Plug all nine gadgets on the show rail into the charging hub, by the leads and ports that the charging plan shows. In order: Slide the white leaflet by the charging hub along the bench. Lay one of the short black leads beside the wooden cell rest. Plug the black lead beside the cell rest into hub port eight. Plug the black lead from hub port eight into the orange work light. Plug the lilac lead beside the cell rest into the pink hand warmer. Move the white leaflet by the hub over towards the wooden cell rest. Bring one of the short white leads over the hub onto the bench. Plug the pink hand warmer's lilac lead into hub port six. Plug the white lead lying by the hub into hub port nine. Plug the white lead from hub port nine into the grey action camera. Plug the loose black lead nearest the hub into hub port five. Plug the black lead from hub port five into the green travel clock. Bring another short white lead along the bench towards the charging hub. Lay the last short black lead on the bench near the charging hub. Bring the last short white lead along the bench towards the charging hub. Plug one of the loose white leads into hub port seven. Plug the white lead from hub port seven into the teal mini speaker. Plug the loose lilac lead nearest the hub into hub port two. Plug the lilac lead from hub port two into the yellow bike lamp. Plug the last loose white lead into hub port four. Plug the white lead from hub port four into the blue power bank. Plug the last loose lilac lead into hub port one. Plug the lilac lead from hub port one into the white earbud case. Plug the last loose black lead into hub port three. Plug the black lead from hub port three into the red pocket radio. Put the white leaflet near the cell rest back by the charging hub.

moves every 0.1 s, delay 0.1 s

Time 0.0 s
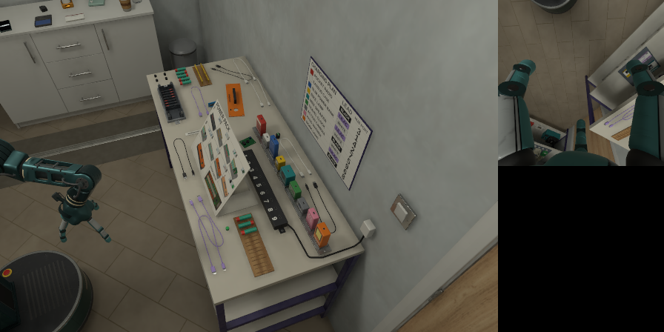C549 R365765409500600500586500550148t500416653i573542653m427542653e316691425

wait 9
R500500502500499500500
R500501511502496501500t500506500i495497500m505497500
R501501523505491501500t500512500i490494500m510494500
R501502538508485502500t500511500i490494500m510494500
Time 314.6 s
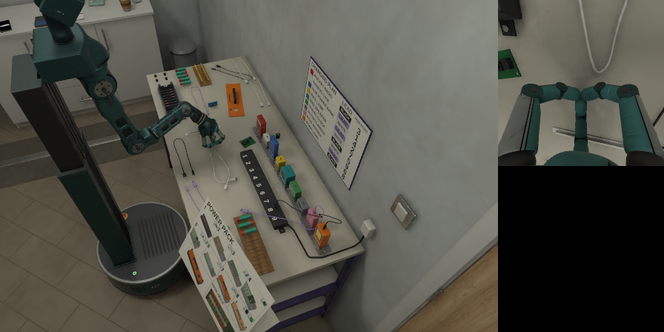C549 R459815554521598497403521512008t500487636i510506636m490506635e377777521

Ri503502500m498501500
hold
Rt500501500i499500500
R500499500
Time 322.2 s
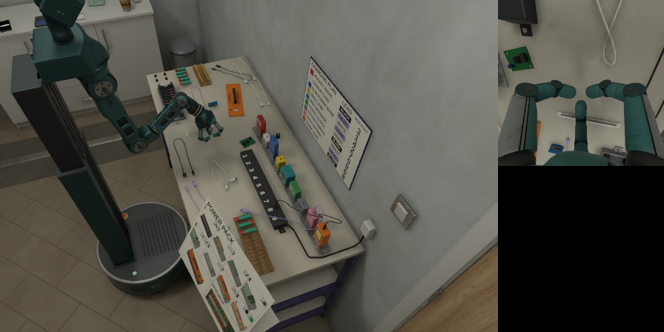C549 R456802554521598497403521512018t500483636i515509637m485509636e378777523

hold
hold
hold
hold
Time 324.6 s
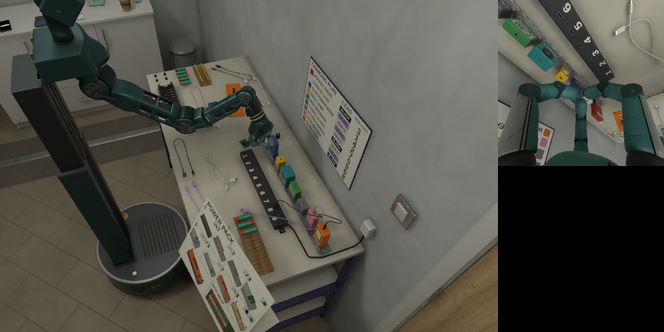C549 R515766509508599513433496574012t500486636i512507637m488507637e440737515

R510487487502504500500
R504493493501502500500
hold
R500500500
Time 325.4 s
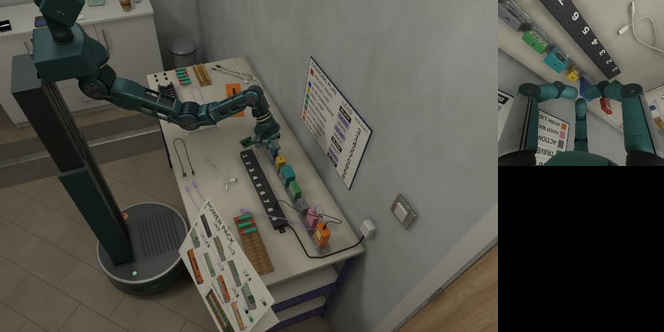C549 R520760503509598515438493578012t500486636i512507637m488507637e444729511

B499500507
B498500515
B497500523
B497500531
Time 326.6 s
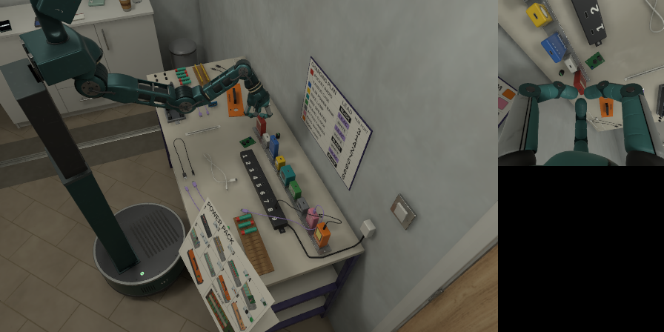C549 R510760551504598517418493557012t500486636i512507637m488507637e435729537

R499499500 B491499579
R499499500 B491499582
B490499584
B490499586
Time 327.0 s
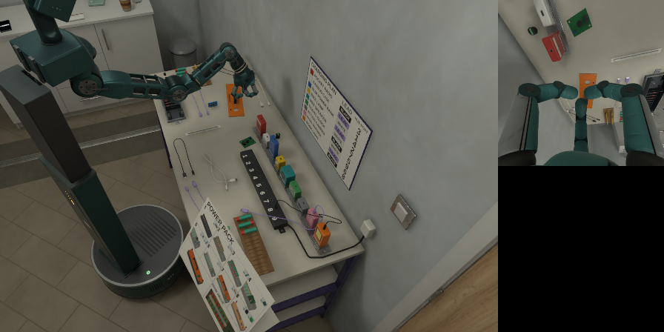C549 R492760585500598518407493537012t500486636i512507637m488507637e422729554

B490499587
B490499588
B490499588
R499500500 B491499588
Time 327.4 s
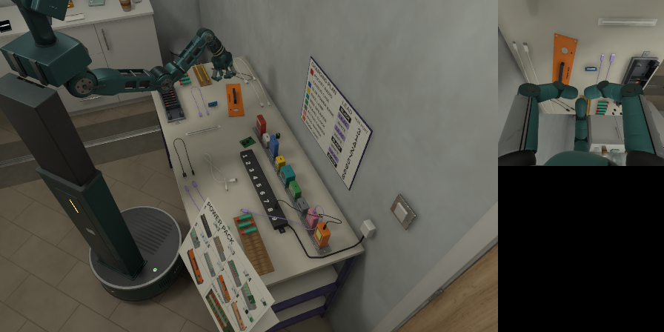C549 R464760617495598517401493513012t500486636i512507637m488507637e405729569

B491499586
B491499584
B490499582
B491499579
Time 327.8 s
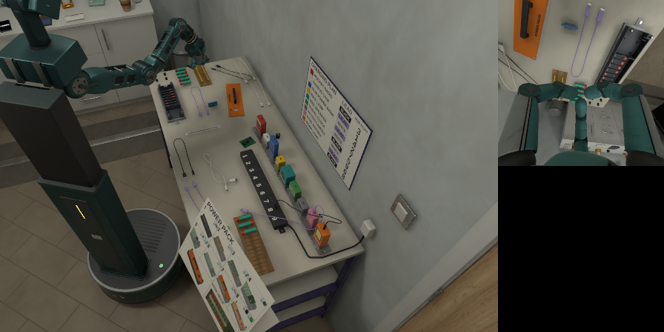C549 R430760641491598515401493488012t500486636i512507637m488507637e384729579

B492499575
B492499571
R501500501 B492499567
R501500500 B493499561
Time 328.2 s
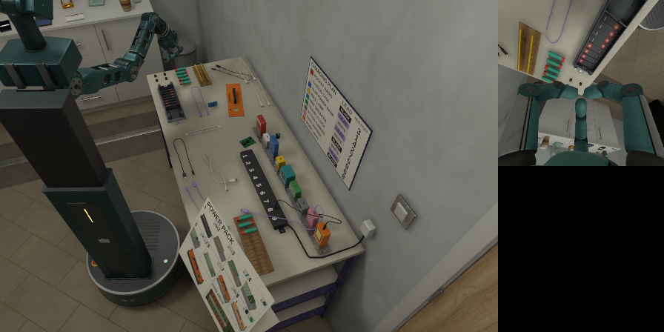C549 R395760653488598513406493466012t500486636i512507637m488507637e364729584

B494499556
B495499550
R501500500 B495499544
B496499537
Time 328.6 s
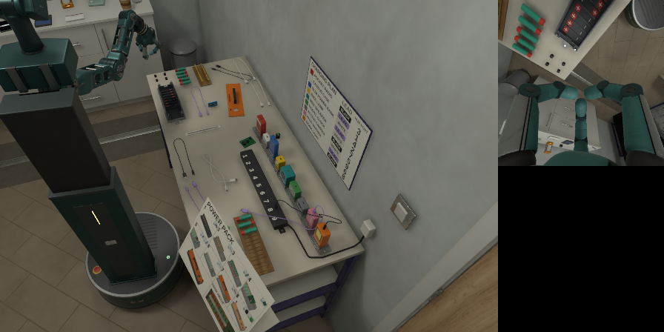C549 R368760658486598511413493451012t500486636i512507637m488507637e349729584

R501500500 B497499530
B498499523
R501500500 B498499517
R502500500 B499499509
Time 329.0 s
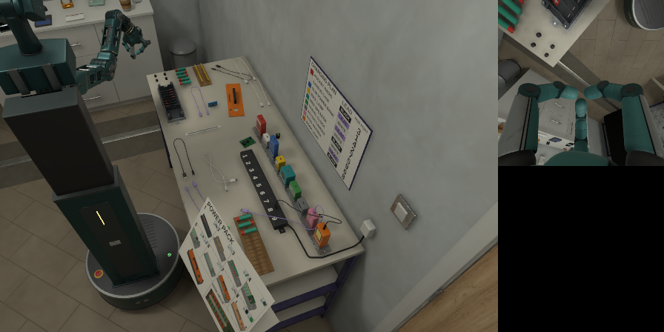C549 R353760658485598510418493443012t500486636i512507637m488507637e340729583

B497499503
B487499500
B472500499
B457500495
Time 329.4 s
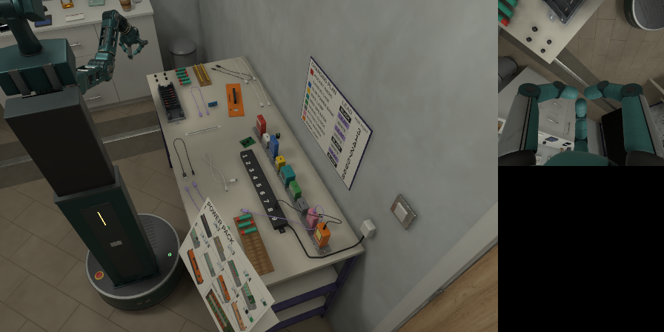C549 R350761658485598509420493441012t500486636i512507637m488507637e339729581

B447500493
B440500495
B437501495
B439501495
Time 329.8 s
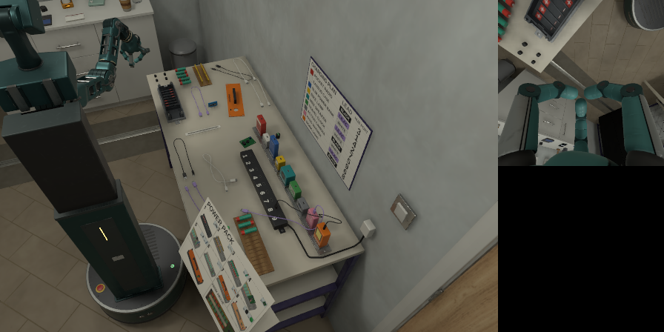C549 R357760637485598509419493441012t500486636i512507637m488507637e346729562

B445501496
B455501498
B468501498
B483501499
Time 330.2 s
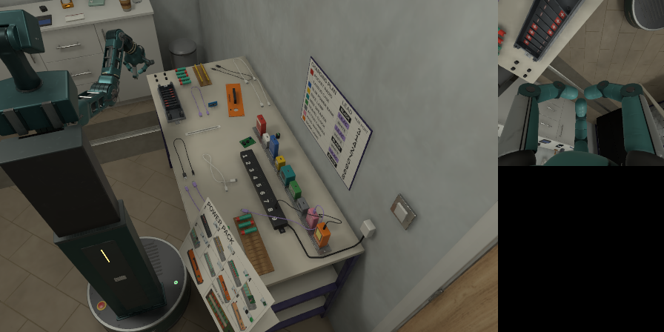C549 R366760615485598510419493442012t500486636i512507637m488507637e354729540

hold
hold
hold
hold
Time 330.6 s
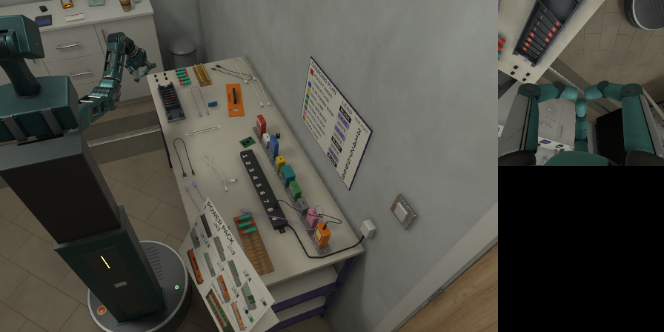C549 R368760611485598510419493442012t500486636i512507637m488507637e356729536

hold
hold
hold
hold
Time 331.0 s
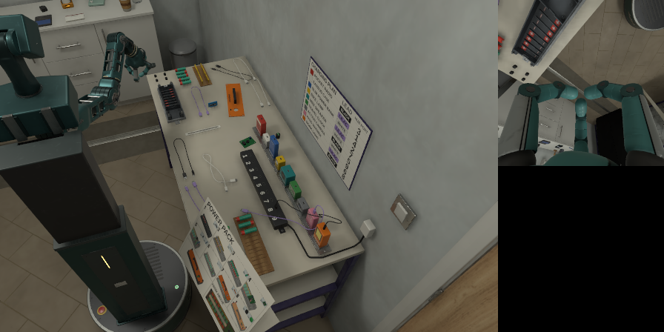C549 R367760611485598510419493442012t500486636i512507637m488507637e356729536

hold
hold
B500500499
B500500496
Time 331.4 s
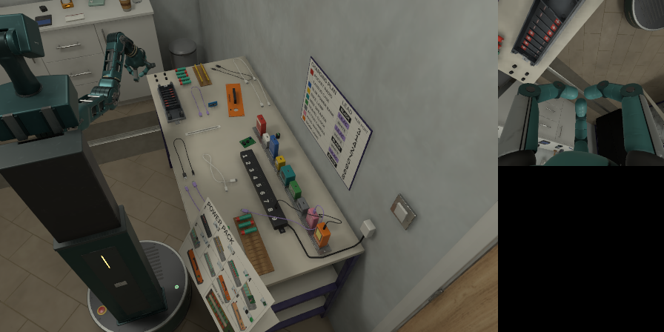C549 R367760612485598509419493442012t500486636i512507637m488507637e356729536

B501500490
B502500482
B503500474
R501500500 B504500467
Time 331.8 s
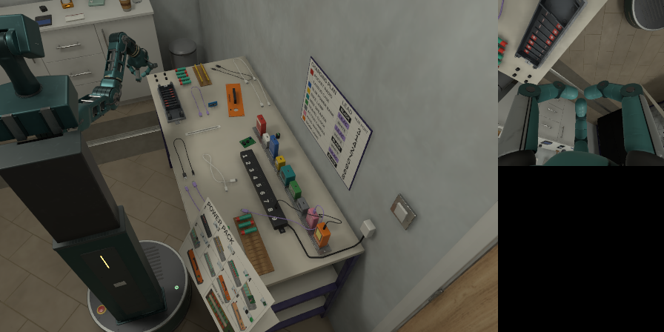C549 R371760611485598510417493444012t500486636i512507637m488507637e358729536

R502500500 B505500460
B506500453
R501500500 B506500448
B507500442
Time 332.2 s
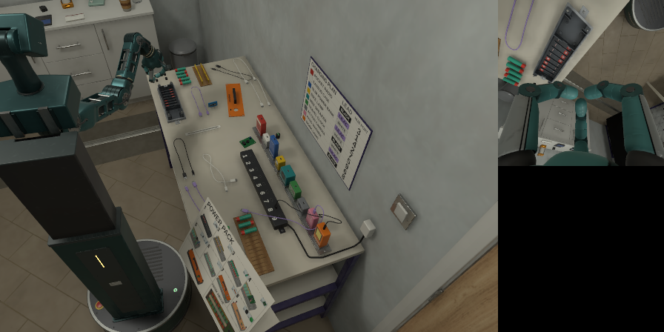C549 R390760610486598511412493453012t500486636i512507637m488507637e368729537

B508500437
B509500431
R501500500 B509499427
B509499423
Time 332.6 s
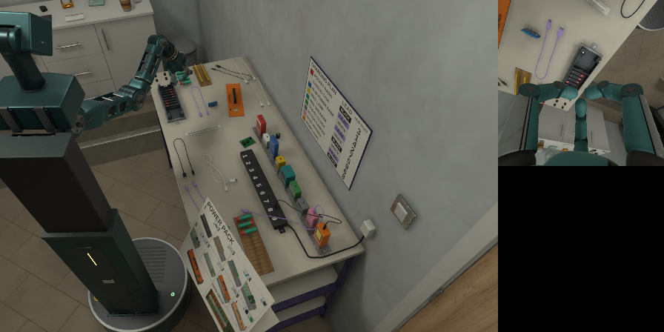C549 R419760604489598514405493470012t500486636i512507637m488507637e384729536

B510499420
B510499417
B510499414
B511499412
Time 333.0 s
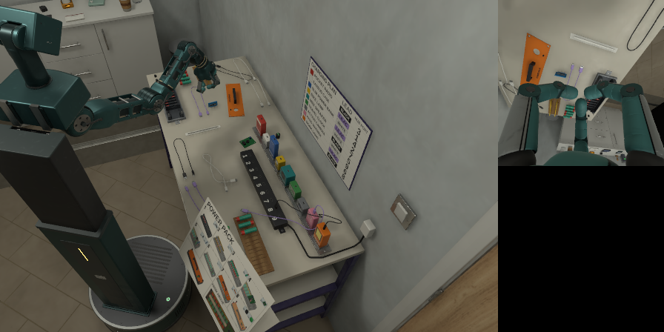C549 R454760589492598516401493492012t500486636i512507637m488507637e405729531

R500500499 B511499411
B511499411
B511499411
R500499499 B511499412
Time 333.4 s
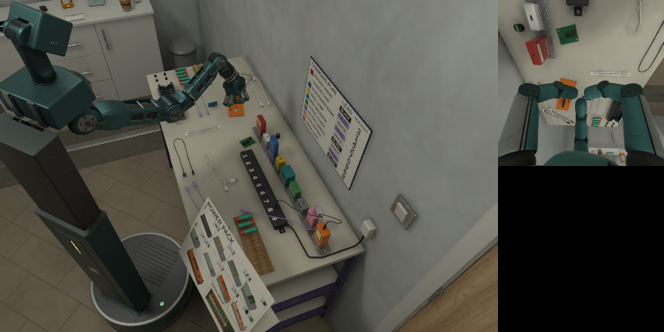C549 R487760564496598517402493517012t500486636i512507637m488507637e425729519

B510499413
B510499415
B510499418
B510499421
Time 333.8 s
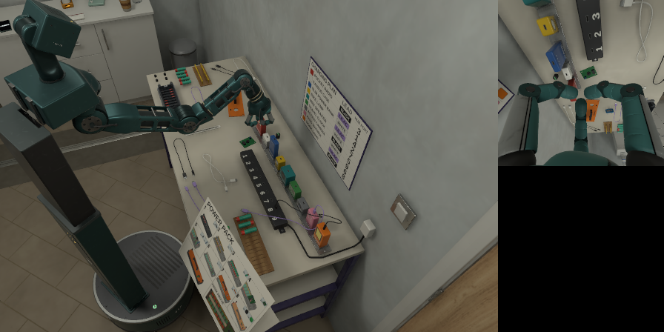C549 R513760531501598518409493541012t500486636i512507637m488507637e442729504

R500500501 B509499425
B509499429
B508499435
B507499440
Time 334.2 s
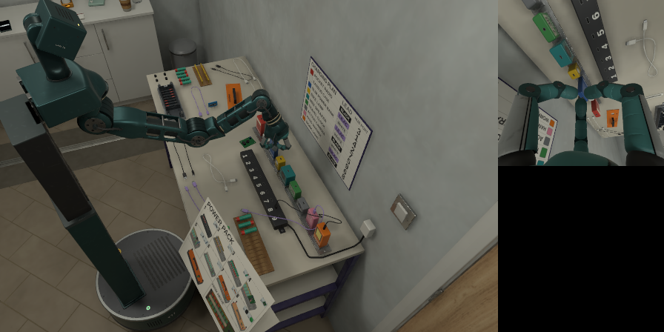C549 R529760498504598517420493560012t500486636i512507637m488507637e453729487

B507500445
R499500501 B506500452
B505500458
B504500464
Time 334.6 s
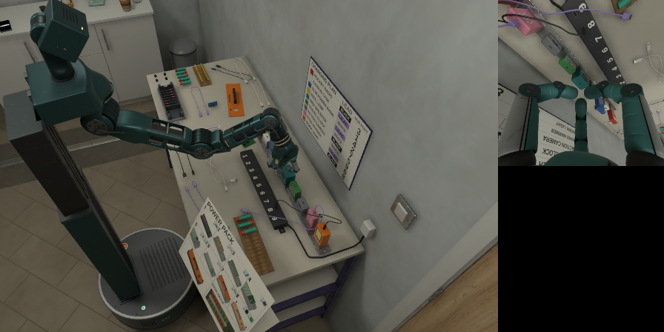C549 R535760472507598516431493572012t500486636i512507637m488507637e459729473

B504500471
R500499501 B503500479
B502500486
R500500502 B500500493
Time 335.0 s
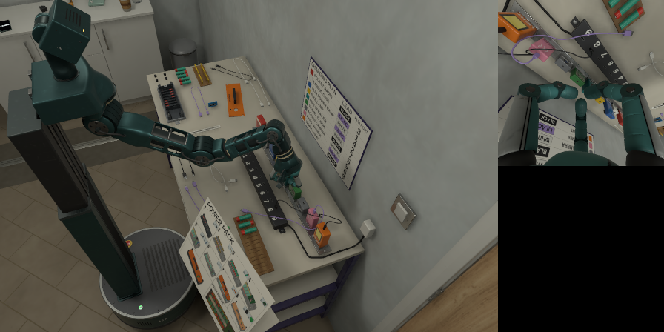C549 R537760458509598516438493578012t500486636i512507637m488507637e461729465

hold
hold
hold
hold
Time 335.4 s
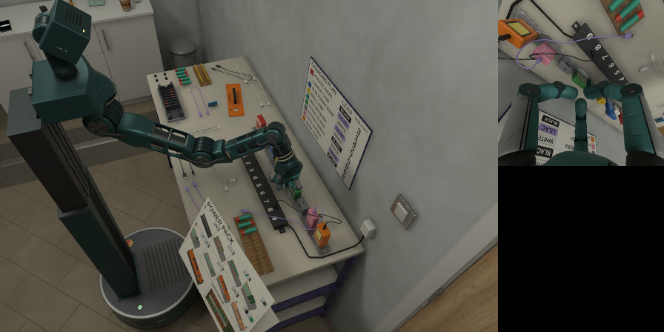C549 R537760456509598515439493579012t500486636i512507637m488507637e461729464

R495510500500500502500
R489522500500500505500
R481535500501500507500
R476543500501501509500
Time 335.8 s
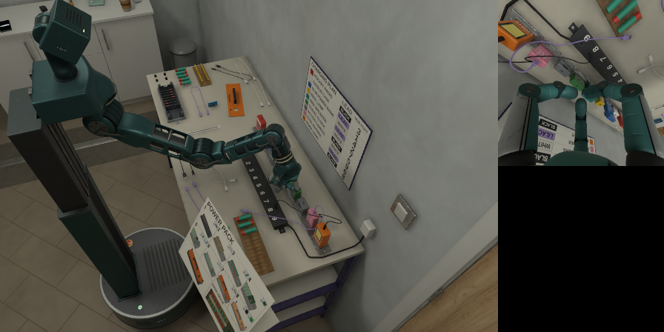C549 R535764456506599515439491579012t500486636i512507637m488507637e460732464

R472548499501501510500
R472547499500500510500
R471547499500500509500
R471545500501501509500
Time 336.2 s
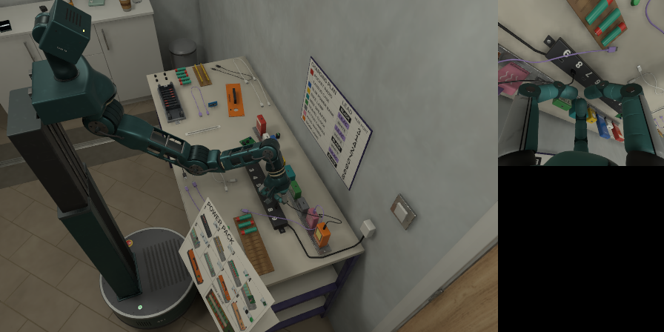C549 R523783456493598517441482579012t500486636i512507637m488507637e454741464

R473539500501501508500
R477532500500500506500
R483523500500500504500
R488516500500500503500
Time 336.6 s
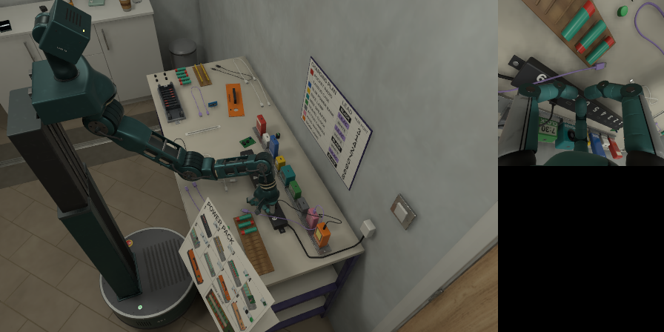C549 R512799456482597517444475579012t500486636i512507637m488507637e447749464

R494509500500500502500
R497505500
R499501500
hold
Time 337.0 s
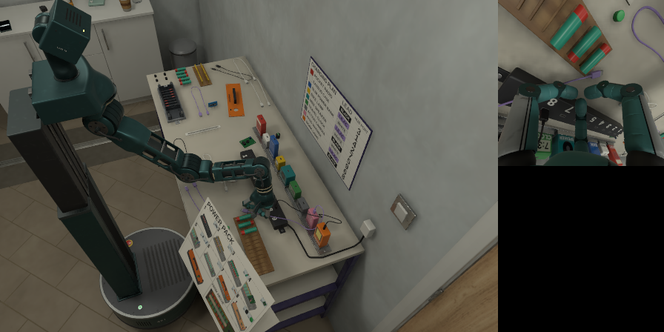C549 R509804456479596518445474579012t500486636i512507637m488507637e445751464

hold
hold
Rt500496508
hold
hold
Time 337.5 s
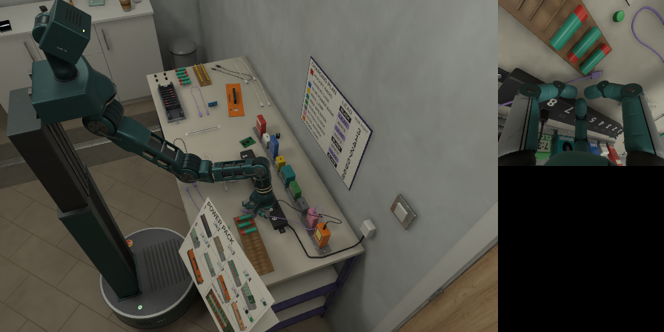C549 R508804456479596517445474579013t500484641i512507637m488507637e445752464

Rt500498503
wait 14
Rt500495500
hold
hold
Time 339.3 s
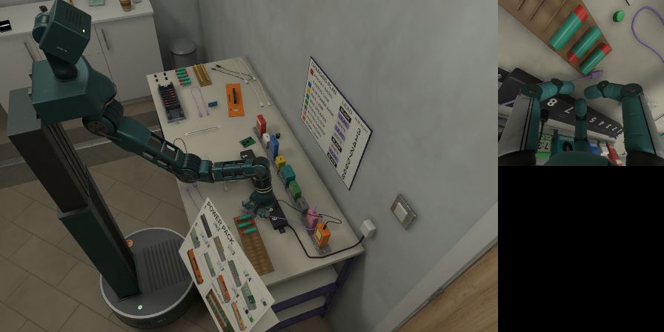C549 R508804456479596517445474579017t500478646i512507637m488507637e445752464

hold
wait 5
R501505500
R502511500
R503513500
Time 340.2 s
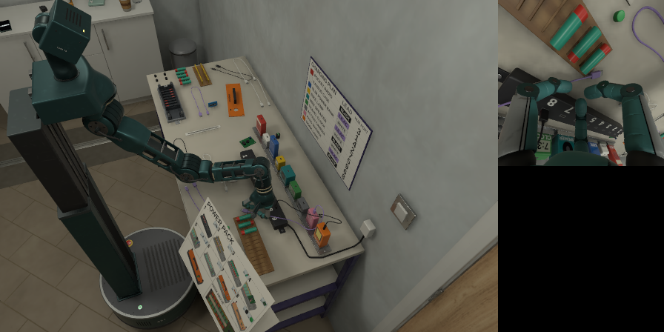C549 R508805456479596518445474579018t500476646i512507637m488507637e445752464

R503513500
R502513500
R502513500
R501510499
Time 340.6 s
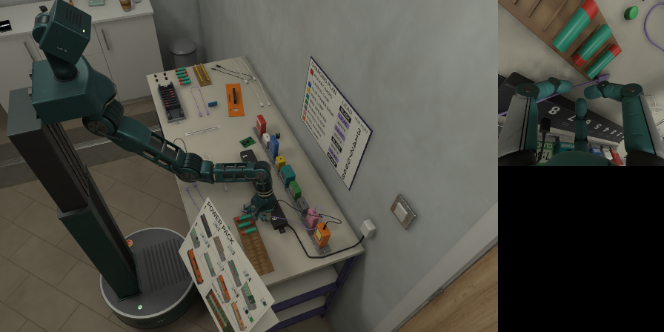C549 R510811456479596518445473579018t500476646i512507637m488507637e446751464

R500507500
R498505504
R495503509
R493501512
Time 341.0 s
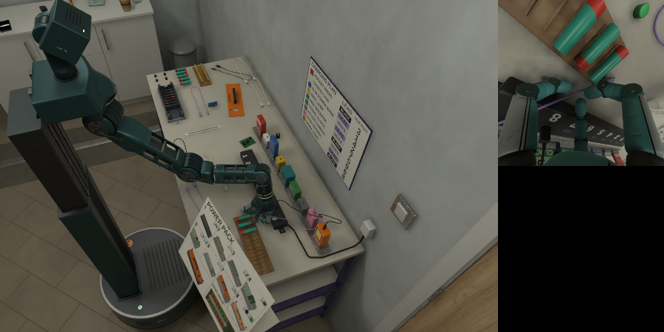C549 R510814456479596518445474579018t500476646i512507637m488507637e446751465

R494500512
R494501511
R493502510
R493502509
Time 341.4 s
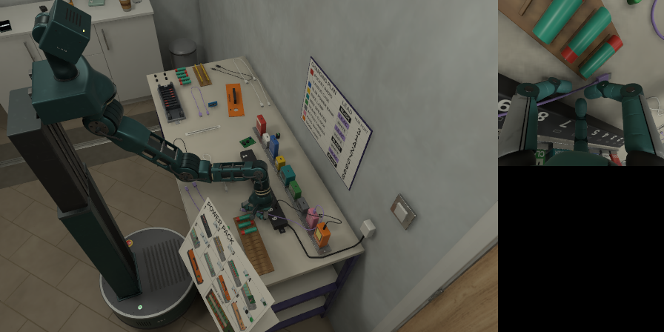C549 R507814461479596517445474579018t500476646i512507637m488507637e443754467

R493502509
R493502509
R492501510
R491501510
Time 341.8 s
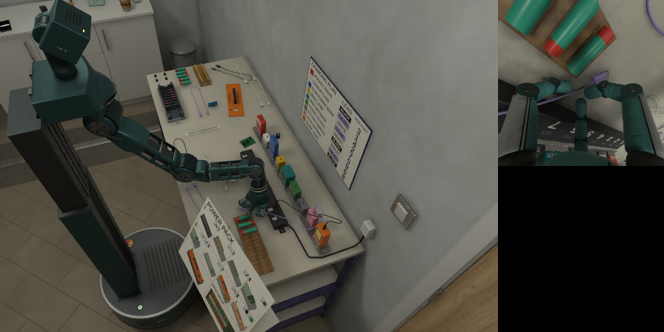C549 R504815465479596517445474579018t500476646i512507637m488507637e440756469

R490501510
R489501511
R488500512
R487500513
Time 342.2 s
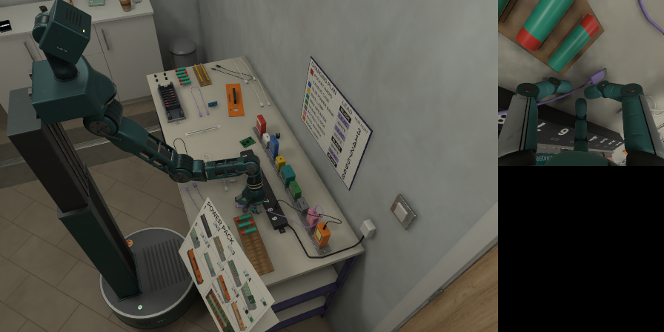C549 R500816469479596517445474579018t500475646i512507637m488507637e437760471

R486501515
R485501516
R485500515
R492499508
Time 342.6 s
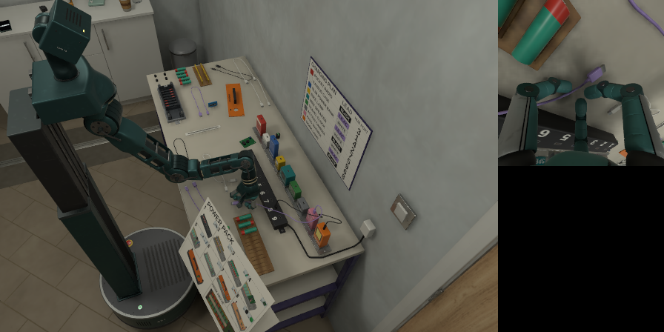C549 R494816475479596517445474579018t500475646i512507637m488507637e431763473

R499497501
R501492498
R498487498
R497483498
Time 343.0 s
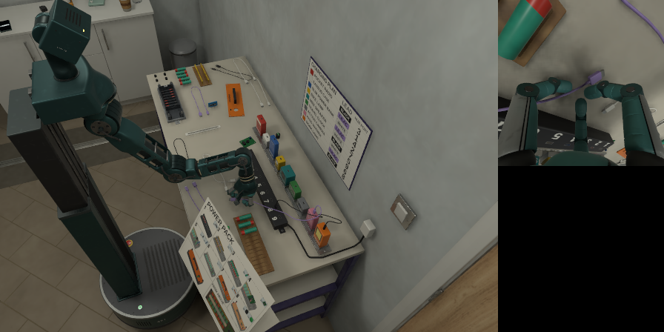C549 R492814477479596517445474579018t500475646i512507637m488507637e430764474

R496484498
R498490499
R499497500
hold
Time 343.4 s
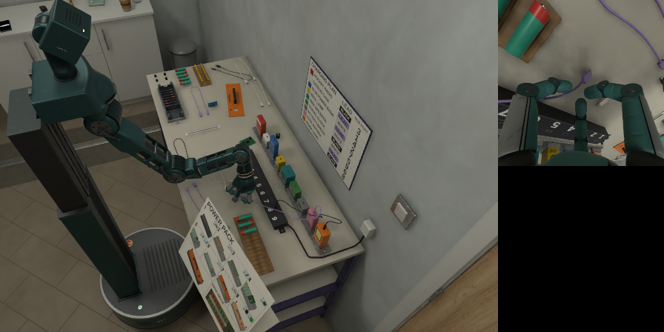C549 R491808476479596517445474579018t500475646i512507637m488507637e430764474

hold
R499503497
R499506494
R498506491
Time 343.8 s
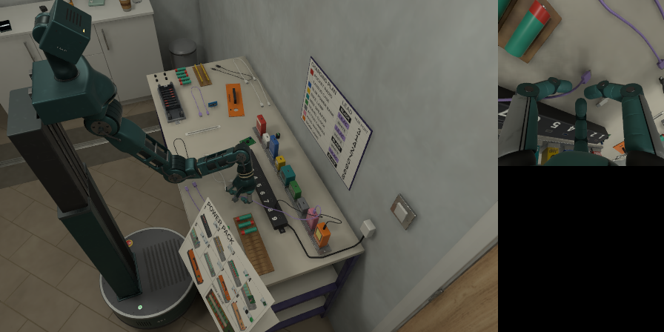C549 R491809476479596517445474579018t500475646i512507637m488507637e430764473

R498503490
R498500491
R499498494
R499496497
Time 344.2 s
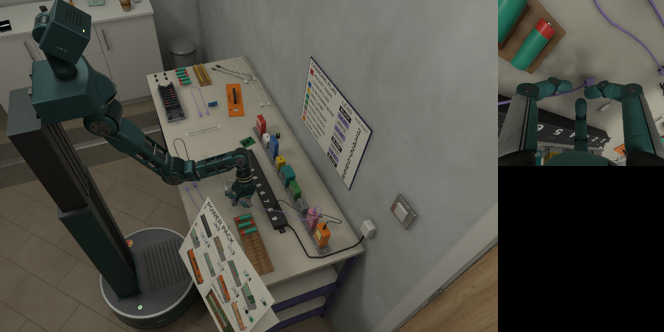C549 R490810472479596518445474579018t500475646i512507637m488507637e429765472

R499495499
hold
hold
hold
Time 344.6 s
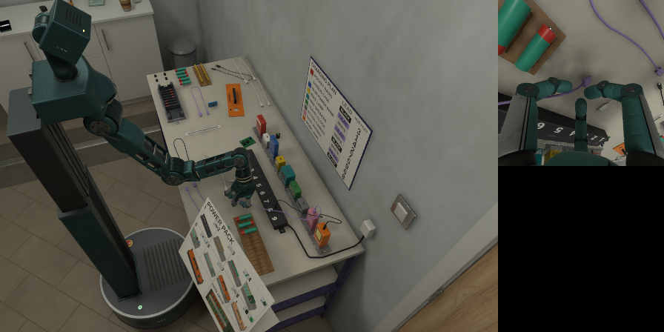C549 R490809471479596517445474579018t500475646i512507637m488507637e429765472

R505506501
R511512502
R517514502
R520512499
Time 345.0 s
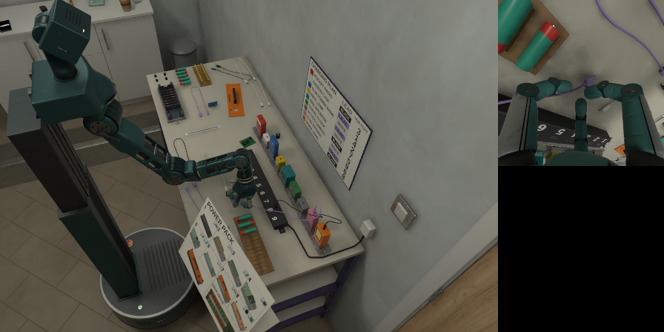C549 R492811472479596518445474579018t500475646i512507637m488507637e430764472

R522509494
R521506489
R519501484
R516498482
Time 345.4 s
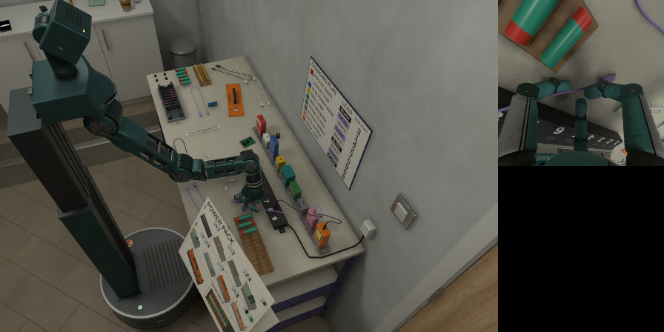C549 R501815470478596518445473579018t500475646i512507637m488507637e437759471

R514496481
R512495482500500500500
R508491488
R503487495
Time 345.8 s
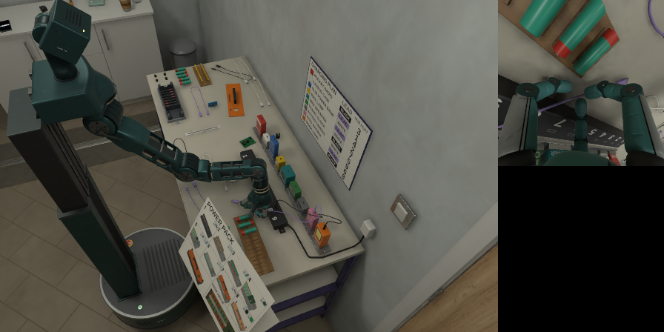C549 R507814462479596518445473579018t500475646i512507637m488507637e444754467

R500483498
R498480498
R496480500
R496483501
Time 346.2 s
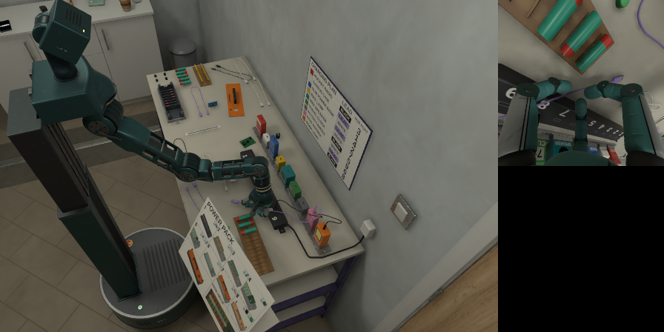C549 R507807460479596518445473579018t500475646i512507637m488507637e444753467

R497490501
R499496501
hold
hold
